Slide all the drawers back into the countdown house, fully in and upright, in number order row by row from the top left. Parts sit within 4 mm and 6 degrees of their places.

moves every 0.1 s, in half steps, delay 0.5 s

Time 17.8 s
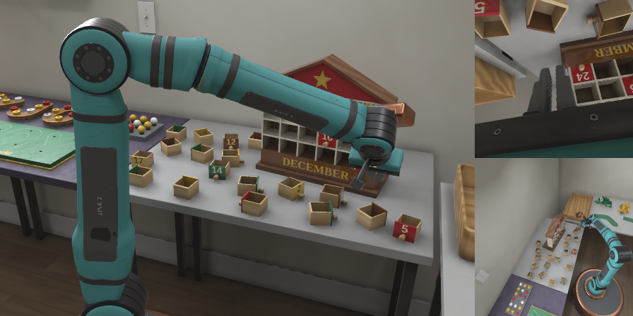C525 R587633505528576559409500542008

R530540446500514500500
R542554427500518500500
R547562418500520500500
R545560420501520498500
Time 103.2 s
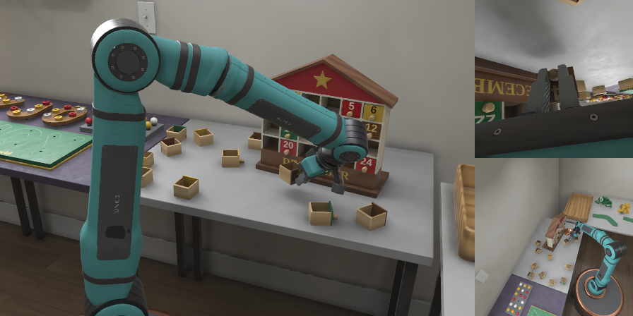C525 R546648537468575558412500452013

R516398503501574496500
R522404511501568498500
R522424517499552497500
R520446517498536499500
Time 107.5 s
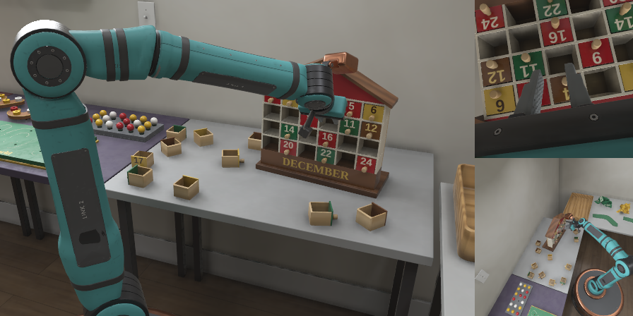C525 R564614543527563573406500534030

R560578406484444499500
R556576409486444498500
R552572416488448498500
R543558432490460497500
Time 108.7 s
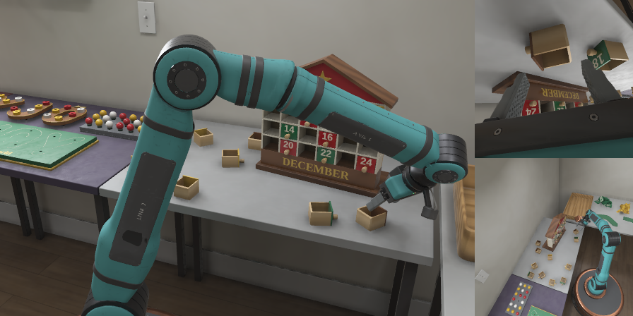C525 R591649501469578554413500450070

hold
R497496501
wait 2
R496498499
hold
R496500501
R493512508501498498500
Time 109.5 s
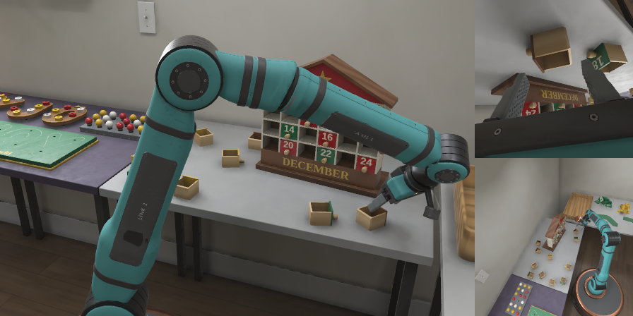C525 R591649501469579553413500450070

R488526517
R484538522500498500500
R484540524500498500500
R484536522
R488528519
R490520512
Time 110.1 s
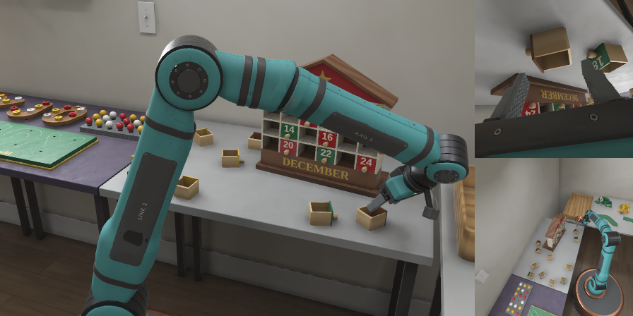C525 R591650501469579553414500450070

R494512506
hold
R497500501
hold
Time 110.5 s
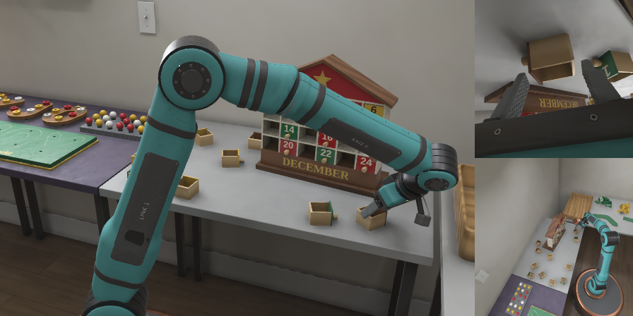C525 R588657506468579553414500449070

R498498499500500500480
R498496499
hold
hold
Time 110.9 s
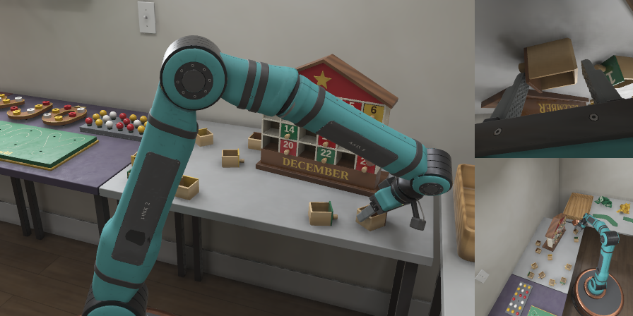C525 R587661507468579553414500448070

hold
R496498499500500500494
hold
hold
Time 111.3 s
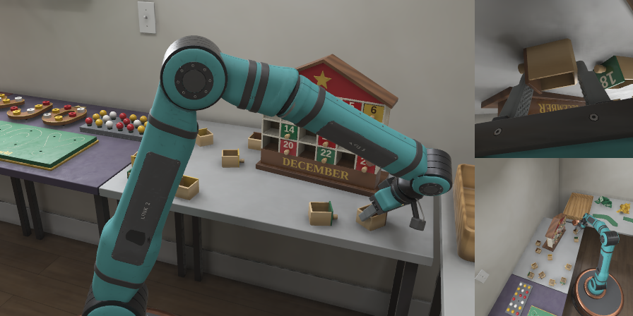C525 R587661507468579553414500448055

R498496499
hold
R497484501
R495466503500502500500
R484444516501514498500
R466432535499530497500
R444432556499548497500
R428442567498560499500
R418456572498566499500
R410470570498570499500
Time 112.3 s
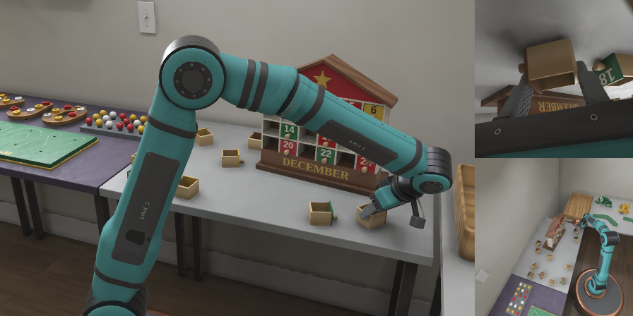C525 R587658508469579553414500449055

R405486562499570497500
R397500553499570497500
R392514543501570498500
R387522537503568499500
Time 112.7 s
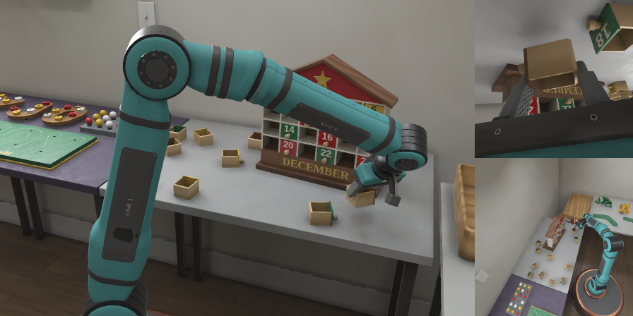C525 R577647518486580559403500477055

R390530530503564499500
R395534527503560497500
R413540523503550497500
R434548517503536497500
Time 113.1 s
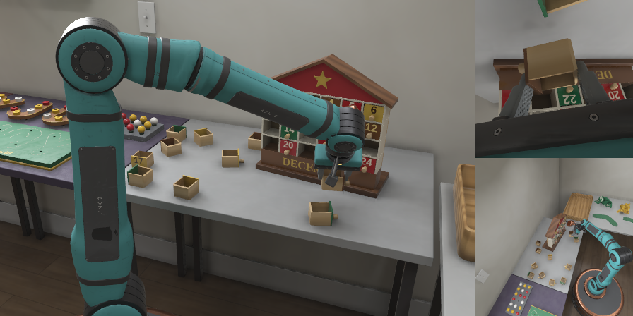C525 R562645528509581558401500516055

R462550509503522499500
R480542502
R494528500501504503515
hold
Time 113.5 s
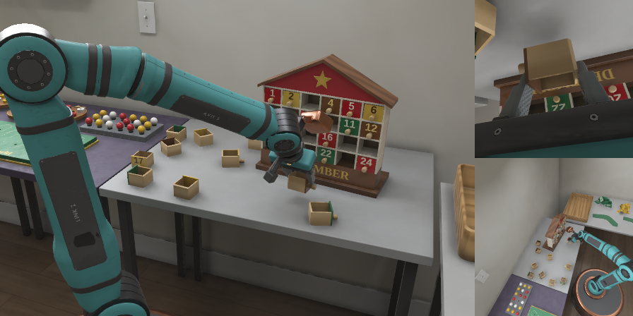C525 R540651535536580549419501558055

R499502497500500500500
R499498497
hold
hold
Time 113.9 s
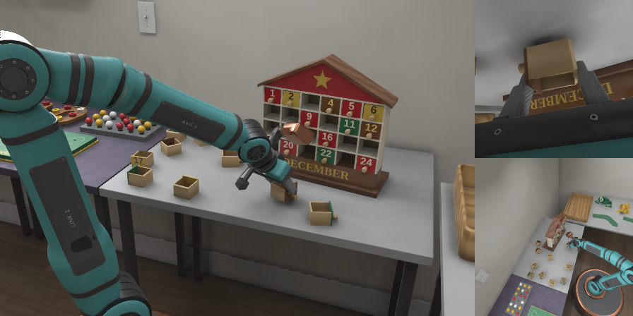C525 R534659537543578545427501568055

hold
hold
hold
R501498498
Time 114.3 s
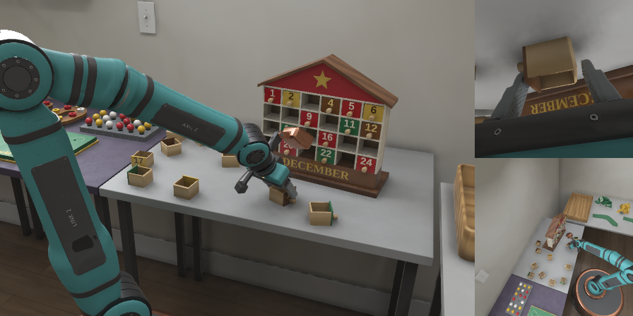C525 R533661537543579545427500569070

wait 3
R498476499500498500500
R498456499500496500500
R498446499499484502500
R499454497499472502500
R501470498497456501500
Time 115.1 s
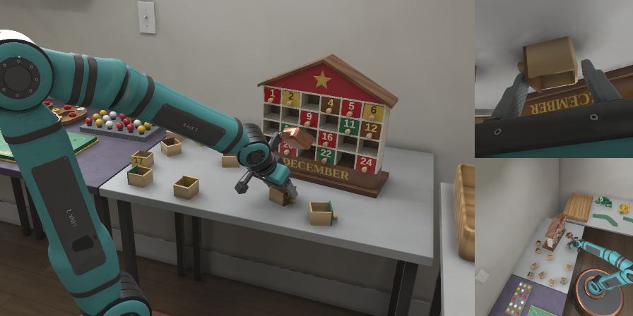C525 R534661537543579545427500569070

R501482496497444501460
R509488492500434500500
R513492485502428501500
R516496482502426501500
